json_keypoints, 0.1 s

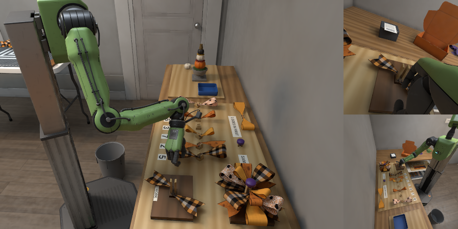R 328 -467 919, 13 -15 -98, -74 -68 1, 15, tips 18 26 106, 17 68 108, 6 43 74, -10 40 66. Base. Camera 1 -1091 1593, 35 76 -54, 91 -42 0
{"arm": {"points": [313.1, -449.2, 1036.8, 341.2, -455.2, 918.9, 315.3, -478.9, 919.2], "thumb": [17.7, 25.7, 106.4], "index": [17.2, 67.9, 108.2], "middle": [6.3, 43.5, 73.9], "ring": [-10.2, 40.1, 66.0]}, "base": [0.0, 0.0, 0.000]}

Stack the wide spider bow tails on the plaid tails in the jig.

{"arm": {"points": [313.2, -448.7, 1036.9, 341.1, -455.1, 919.0, 315.1, -478.9, 919.4], "thumb": [17.6, 25.1, 107.0], "middle": [6.3, 43.6, 73.5], "ring": [-10.2, 39.9, 65.3]}, "base": [0.0, 0.0, 0.108]}
